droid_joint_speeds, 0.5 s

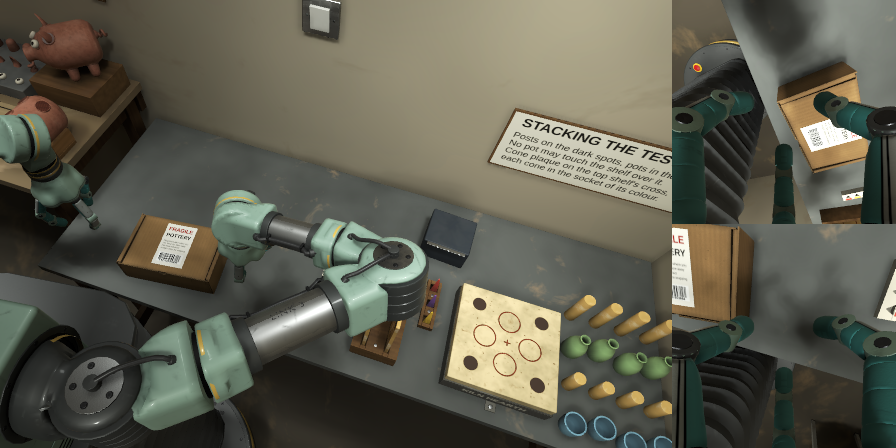R joints 90 58 -107 134 88 -79 -144, 403 -225 195, 22 13 -97, -37 -90 -21, 58, tips 0 -38 146, 32 18 146, -32 18 146. L joints 76 37 -82 120 119 -117 -53, 415 141 216, 0 0 -100, 99 11 0, 59, tips 0 37 147, 33 -19 146, -33 -19 146. Torso joints 438. Base. Camera -21 -453 1034, 54 5 -84, 18 -98 6

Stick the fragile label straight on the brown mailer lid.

[0.01, 0.01, 0.00, 0.00, 0.01, 0.00, -0.01, 0.58, 0.000, 0.000, 0.000, 0.000, 0.000, 0.000, 0.000, 0.000, 0.000, 0.01, 0.00, 0.00, 0.00, 0.01, 0.00, 0.01, 0.58, 0.000, 0.000, 0.000, 0.000, 0.000, 0.000, 0.000, 0.000, 0.000, 0.000, 0.000, 0.000, 0.000]
